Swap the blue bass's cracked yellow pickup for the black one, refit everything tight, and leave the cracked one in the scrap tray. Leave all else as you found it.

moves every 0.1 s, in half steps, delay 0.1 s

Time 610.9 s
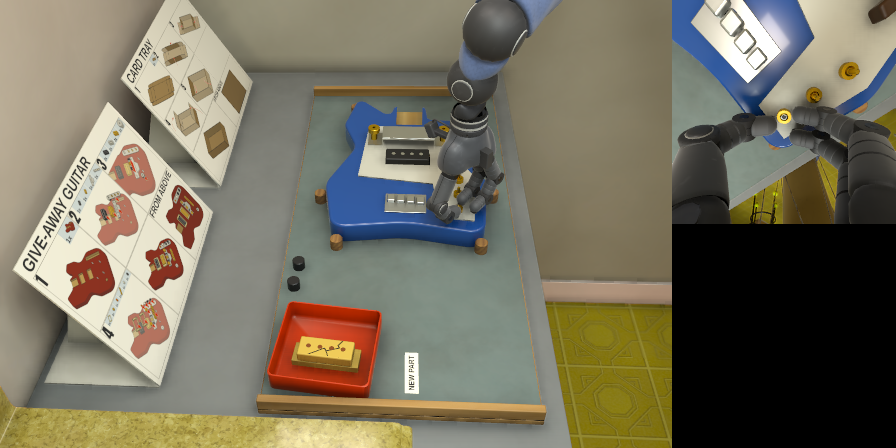C542 R543712496500600500571500570010t500483659i515516660m485515660e621583559

R500498498500492500500t500499500i500495500m500495500
Ri500500499
Ri500500499m500495500
Rm500495500
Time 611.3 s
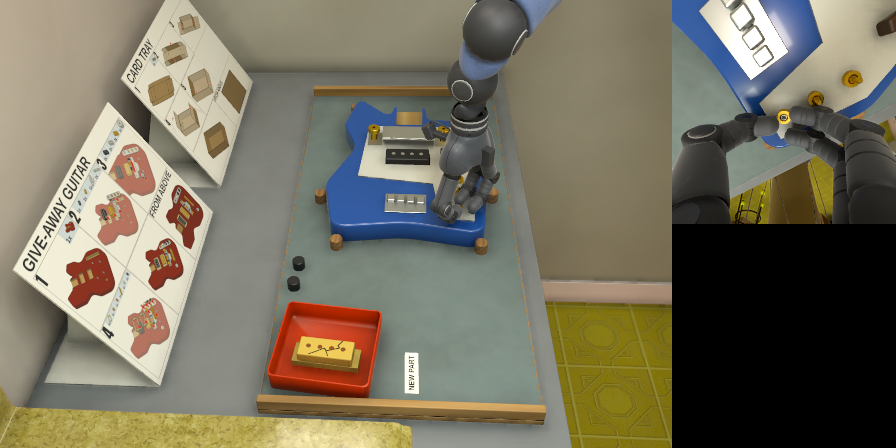C542 R543712497500600500568500573008t500482659i515515660m485511660e621583559

R500498496500504500500t500501500i500498500m500500499
R500498496500514500500t500503498i500497499m500500499
R500498496502534500500t500504498i500496499
R498498496502566500500t500504498i500495498m500499499e496510504
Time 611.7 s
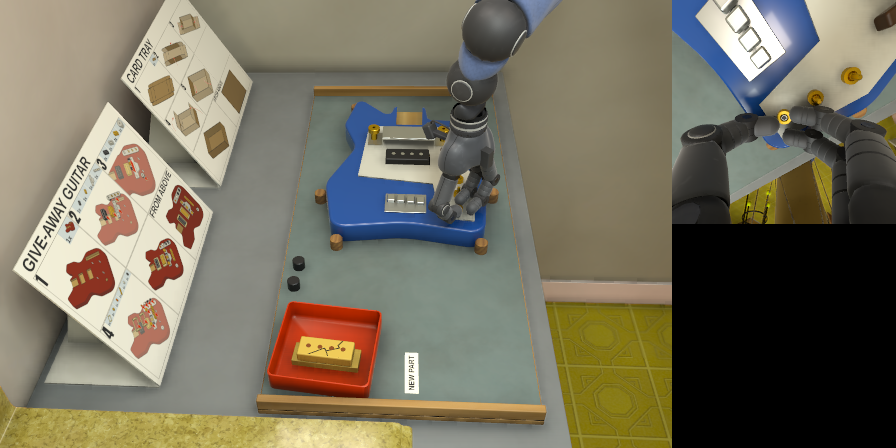C542 R543712496500600500577500564006t500483658i515515660m485509659e621584560

R496498494502588500500
R496498496500594500500t500505498i500495498m500498499
R496498496500594500500i500494498e498518508
R496498498502594500500m500498499
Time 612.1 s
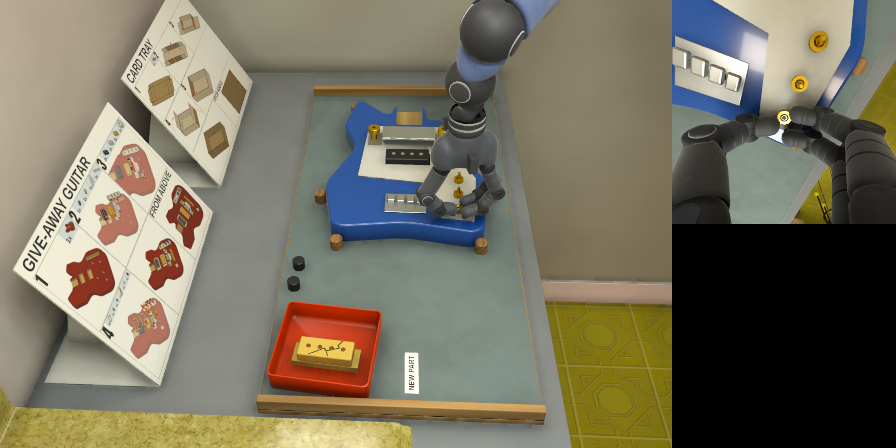C542 R541712496499600500600501492005t500484658i515515660m485508658e620586561

R496498498502594498500t500506497i500493497
R496498498500598500500e498520508
R496498500500598500500
R498498500502600500500e498520508
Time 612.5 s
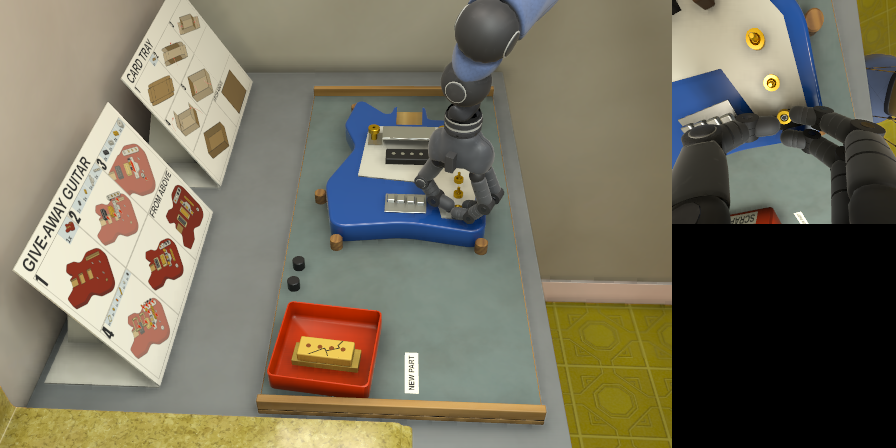C542 R540712496500600500569500427005t500484658i515515661m485507657e619590562

R498498502502598500500m500499500
R498498500500580500500t500503499i500497499e500514506
R500498500500552500500t500499500i500501500m500501500
R500498498500518500500t500498500i500502500m500502500
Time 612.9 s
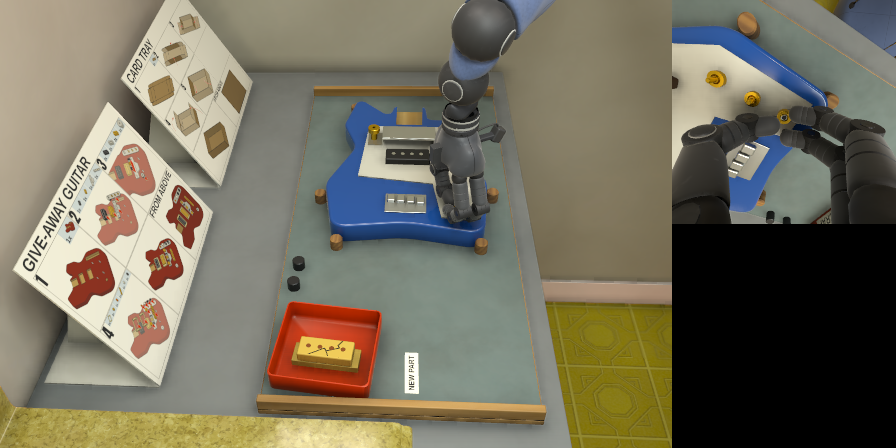C542 R540712497500600500524500403005t500483659i515515661m485506657e619592563

R502498496500490500500t500497500i500504500m500504500
R502498494500458500500t500496500i500505500m500505500
R504498494500426500500t500496500i500503500m500509501
R504498494500410500500t500498500m500508502e500488494
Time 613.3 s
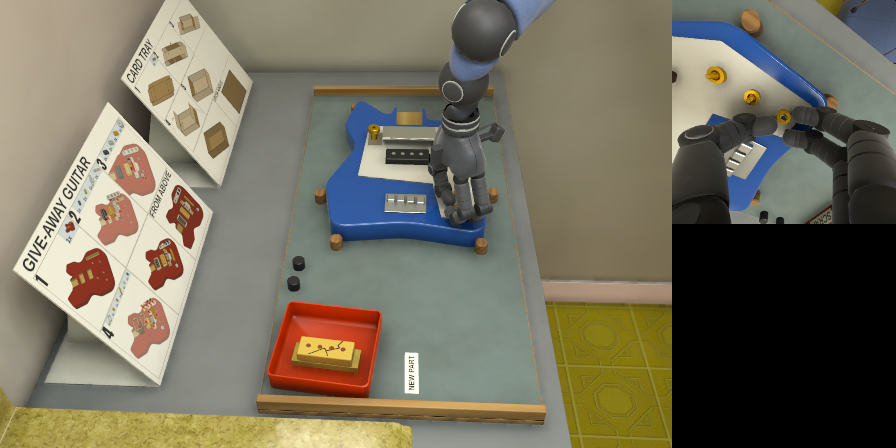C542 R540712497500600500560500420015t500479659i515519661m485513658e618592562

R504496494500406502500m500507502
R506494492498404502500t500501500e506486496
R508498494498404500500e504486496
R508498496500404500500e502488496
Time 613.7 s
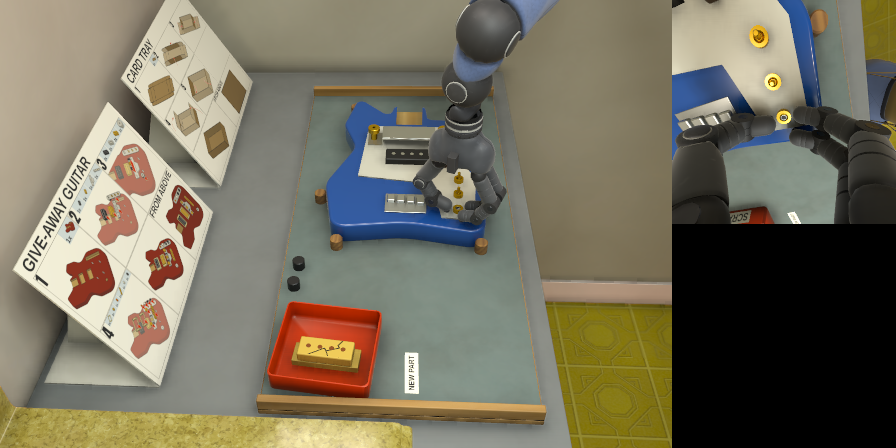C542 R541712496500600500595500470017t500479659i515519661m485518659e619587561

R508498498500404500500e506490498
R506496498500404500500e506488498
R506496500498404502500
R506496500498404502500t500501500i500498499e510490501
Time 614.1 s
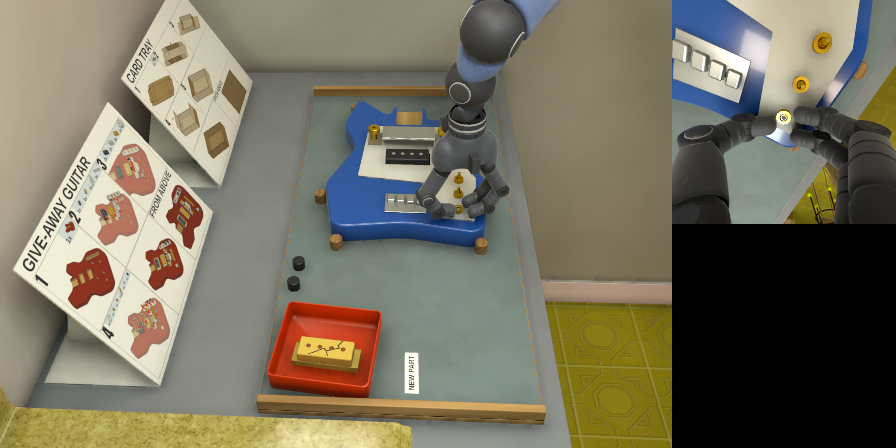C542 R542712496500600500591500541017t500480659i515519661m485518659e620585560

R506498500500424500500t500505500i500494499m500496500
R502496500500456500500t500505500m500496501
R502498498500482500500t500505500i500495500m500496501
Rt500499500i500500501m500495500
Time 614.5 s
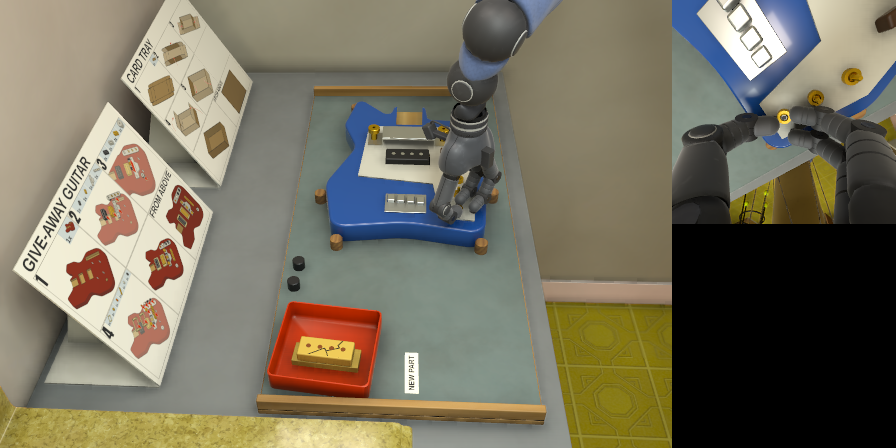C542 R543712496500600500568500573009t500483659i515515660m485515660e621583559

Rm500495500
Rm500495500
R500498498m500495500
R500498498500506500500t500502499i500498499m500500499
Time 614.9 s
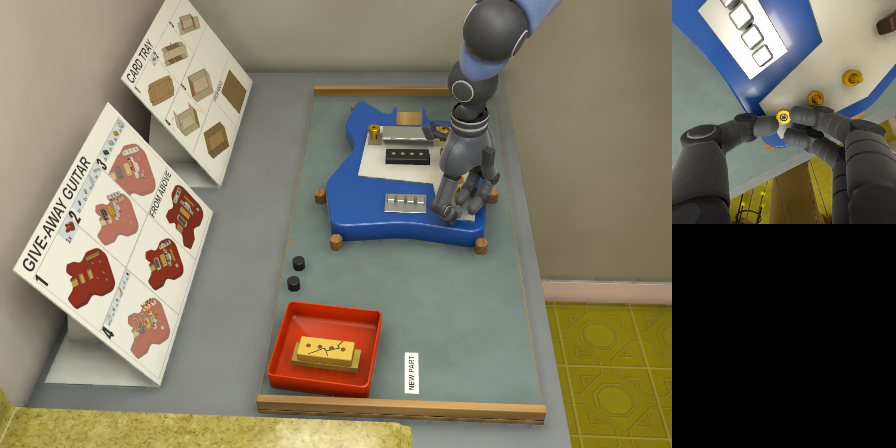C542 R543712496500600500569500573008t500482659i515515661m485509660e621583559

R500498496500516500500t500505498i500496498m500499498
R498498496502540500500t500507497i500494497m500497498
R498498496502570500500e496512504
R496498496500588500500i500493497
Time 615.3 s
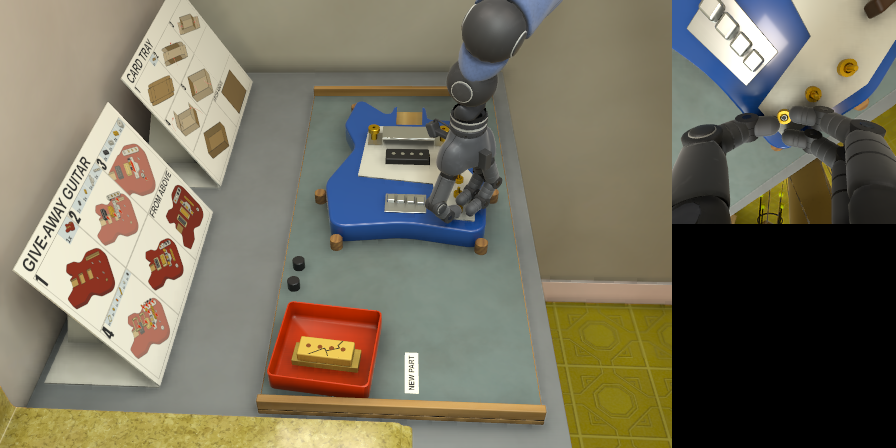C542 R543712496500600500587500548005t500483659i515515661m485507658e620584560

R496498496500594500500e496520508
R496498498502596500500
R496498498502596498500e494516506
R496498498500596498500
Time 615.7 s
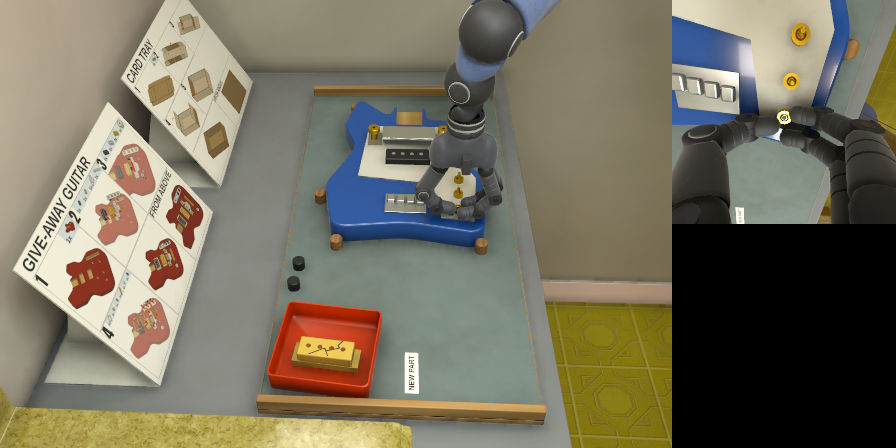C542 R541712496500600500598500479005t500484659i515515661m485506658e619587561

R496498500500596500500e500518508
R498498500502598500500
R498498502502600500500
R498498502502598500500t500505497i500494497e499520510
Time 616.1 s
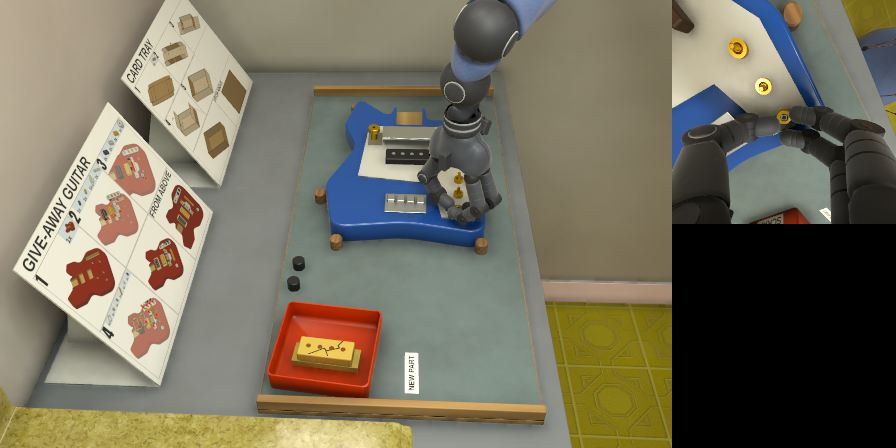C542 R540712497500600500550500414005t500484659i515515661m485506658e618591562

R500498500500574500500t500502499i500497499
R500498500500544500500t500499500i500501500
R502498498500512500500t500498500i500502500m500502500
R502498496500486500500t500496500i500504500m500504500
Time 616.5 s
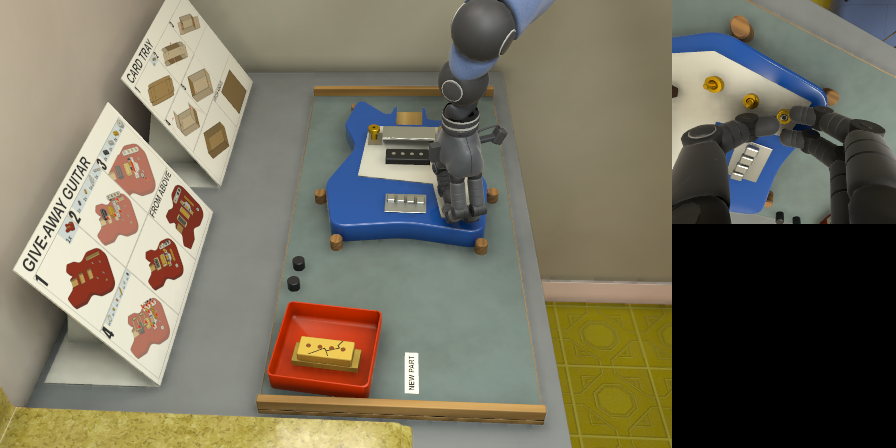C542 R540712497500600500527500404007t500482659i515516661m485506658e619593563

R502498494500452500500t500495500i500505500m500505500e498492496
R502496492500422500500t500497500i500503500m500510501
R504496492500408500500t500499500m500509502e500486494
R506496494500404502500t500501500m500508502e504490496
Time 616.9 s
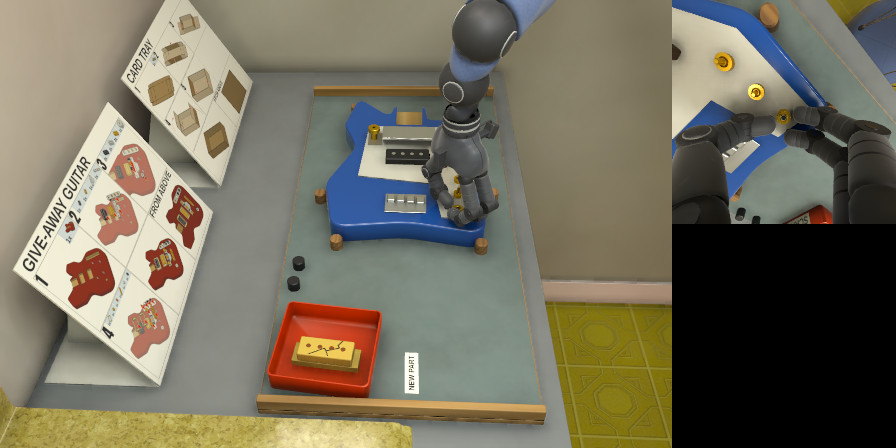C542 R540712496500600500575500434017t500479659i515519661m485516659e618590562

R506496496498404502500i500500499
R508498496498404500500e506488498
R508498496500404500500e504484494
R506496496500406500500e504486496
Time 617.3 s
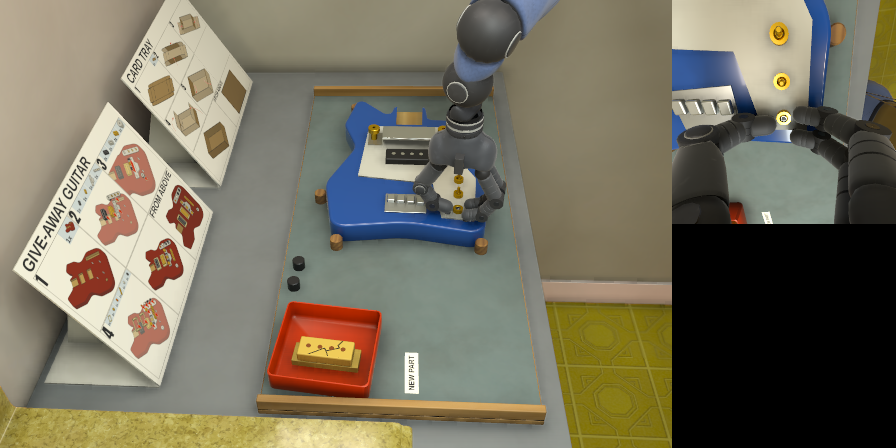C542 R542712496500600500600500492017t500479659i515519660m485519660e619586560

R508496498500406500500
R508496500500404502500e508490498
R506498502498406502500t500503500i500498500m500498500e508488496
R504496500498430500500t500506500i500495500m500495500
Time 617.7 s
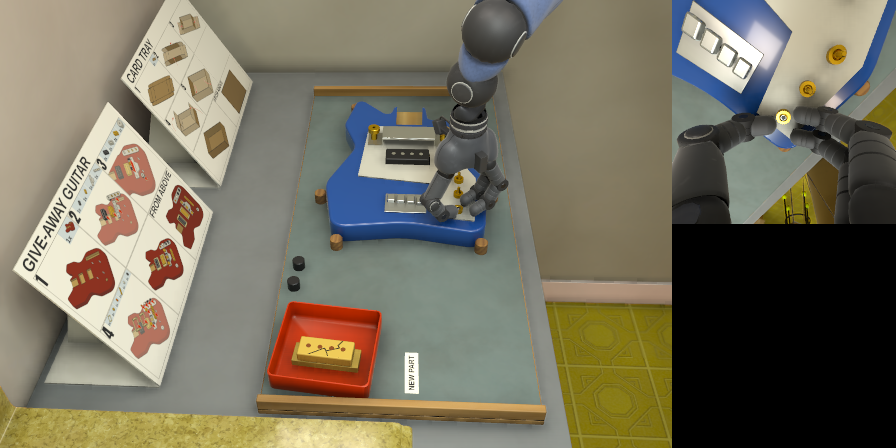C542 R543712496500600500576501565015t500481659i515519660m485518660e621583559

R502498498500462500500
R500498498500484500500t500504500i500495500m500495500
Rt500498499i500498500m500495500
Rt500498499i500500499m500495500
